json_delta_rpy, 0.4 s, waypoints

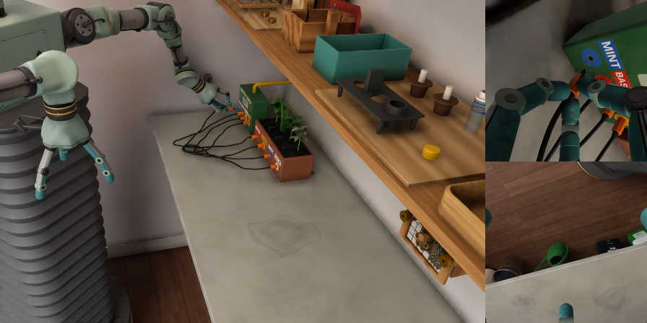R 385 -121 1151, 0 0 -100, 0 100 0, 142, tips 0 -82 147, 71 41 147, -71 41 147. L 184 838 858, 48 54 -69, 45 52 72, 10, tips 0 21 147, 8 0 143, -9 0 143. Base. Camera 1094 -659 1765, -39 73 -56, 86 51 7

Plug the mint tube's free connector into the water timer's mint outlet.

{"right": {"position": {"x": -0.1, "y": -0.3, "z": 0.1}, "rotation": {"roll": 0.0, "pitch": -0.1, "yaw": 0.0}}, "left": {"position": {"x": 4.8, "y": 7.8, "z": -8.0}, "rotation": {"roll": 0.1, "pitch": -0.1, "yaw": 0.1}, "grip": 0.08, "thumb": {"thumb_x": 0.0, "thumb_y": -2.9, "thumb_z": -1.0}, "index": {"index_x": -20.1, "index_y": 4.9, "index_z": -13.1}, "middle": {"middle_x": 20.0, "middle_y": 3.1, "middle_z": -12.0}}}
